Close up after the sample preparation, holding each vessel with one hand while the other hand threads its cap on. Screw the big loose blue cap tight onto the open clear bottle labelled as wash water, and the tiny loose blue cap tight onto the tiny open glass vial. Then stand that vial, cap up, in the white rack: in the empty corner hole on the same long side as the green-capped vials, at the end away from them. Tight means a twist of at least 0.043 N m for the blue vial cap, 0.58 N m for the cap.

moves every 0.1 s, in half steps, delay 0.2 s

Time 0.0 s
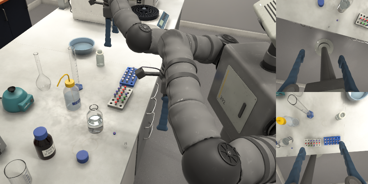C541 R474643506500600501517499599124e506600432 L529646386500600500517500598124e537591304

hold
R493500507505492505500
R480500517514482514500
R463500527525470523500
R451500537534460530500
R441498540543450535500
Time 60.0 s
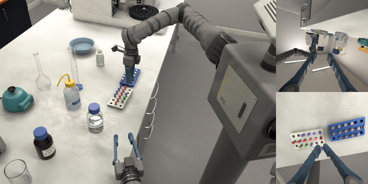C541 R499696491501600500531500595010e562622544 L494688395480500598402500480040e575683282

hold
R500504500498500502500
R500510498
R500520498496500503500
R500526498494500503500
R500530500494502503500
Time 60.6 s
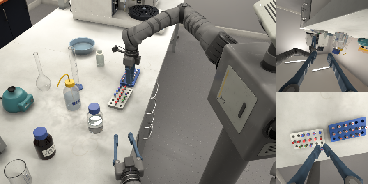C541 R499697491500600499531501595010e563622545 L494688395480500598402500480040e575683282

R500530500494500503500
R500528500
R500522500498500502500
R500514500
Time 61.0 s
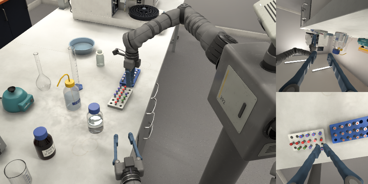C541 R499702491499600496531504595010e564623545 L494688395480500598402500480040e575683282

R502510500
hold
hold
hold
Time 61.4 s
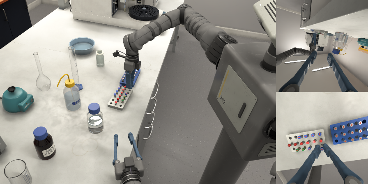C541 R499705491498600495531505595010e564624545 L494688395480500598402500480040e575683282

R500504500
R500508500
R500512500
R500512498500500500510
hold
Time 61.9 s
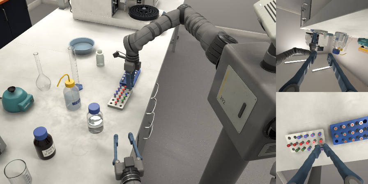C541 R499706491498600496531505595010e564624545 L494688395480500598402500480040e575683282

R500504500
hold
hold
hold
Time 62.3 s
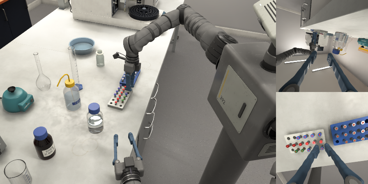C541 R499707491498600496531505595020e564624545 L494688395480500598402500480040e575683282

hold
hold
R500494500
R500486500
R500470500
